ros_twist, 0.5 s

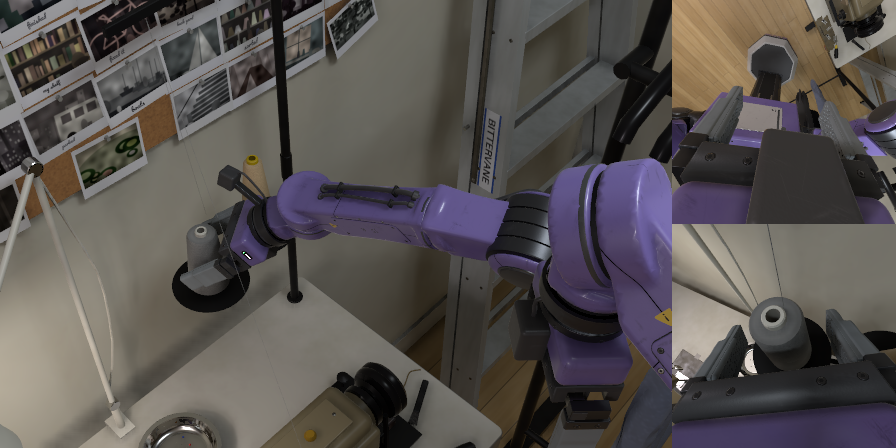R 722 -508 359, 78 -14 -61, -18 -98 0, 94. L 354 -67 671, 0 0 -100, 0 -100 0, 94. Camera 536 279 1248, -1 -69 -73, -100 2 0

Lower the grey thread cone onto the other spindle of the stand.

right_twist: {linear: {x: -0.133, y: 0.025, z: 0.124}, angular: {x: 0.00, y: 0.00, z: 0.00}}
right_gripper: {position: 0.093}
left_twist: {linear: {x: 0.000, y: 0.000, z: 0.000}, angular: {x: 0.00, y: 0.00, z: 0.00}}
left_gripper: {position: 0.094}
